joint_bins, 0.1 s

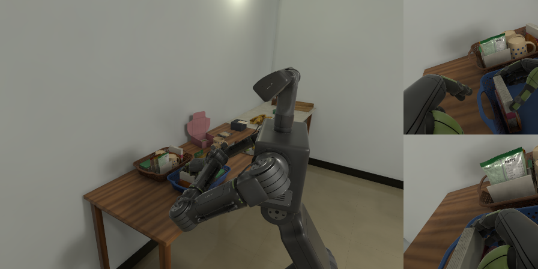R joints 20 69 -55 97 23 10 111, 480 -260 102, 24 87 -43, 96 -27 -1, 94, tips 15 -10 124, 21 101 125, 4 97 126, -13 92 122, -28 94 107. L joints 53 6 -79 117 11 -90 90, 380 -148 191, 11 -38 -92, -97 14 -18, 96, tips 15 9 124, 24 -103 125, 7 -103 125, -9 -40 66, -21 -39 59. Torso joints 462. Base. Camera 23 912 830, 29 -89 -36, -95 -32 2

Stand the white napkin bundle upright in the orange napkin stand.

128 128 128 128 128 128 128 215 128 124 127 128 130 128 128 131 128 128 128 128 128 128 128 128 128 128 128 128 128 128 255 128 128 128 128 128 128 128 128 128 128 128 128 128 128 128 128 128 128 128
